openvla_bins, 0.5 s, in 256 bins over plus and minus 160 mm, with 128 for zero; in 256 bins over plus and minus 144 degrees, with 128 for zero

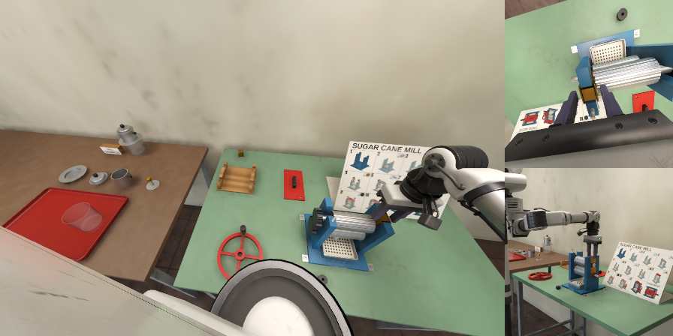R 386 142 489, 0 68 73, -99 -10 8, 42. Base. Camera 670, 0 -68 -73

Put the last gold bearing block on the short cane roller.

128 92 89 128 128 128 96 128 128 128
